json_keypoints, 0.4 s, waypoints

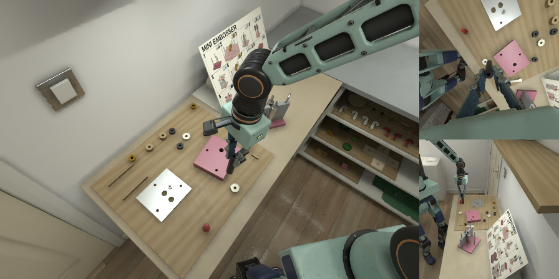R 345 213 214, -1 0 -100, 90 44 -1, 20. Base. Camera 68 356 743, 54 -14 -83, -18 -98 4
{"arm": {"points": [345.8, 212.0, 334.4, 326.5, 203.7, 214.5, 362.9, 221.3, 214.3]}, "base": [0.0, 0.0, 0.000]}

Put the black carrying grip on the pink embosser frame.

{"arm": {"points": [466.2, 125.7, 366.2, 458.0, 119.7, 246.3, 474.1, 131.6, 246.2]}, "base": [0.1, 0.0, 0.000]}
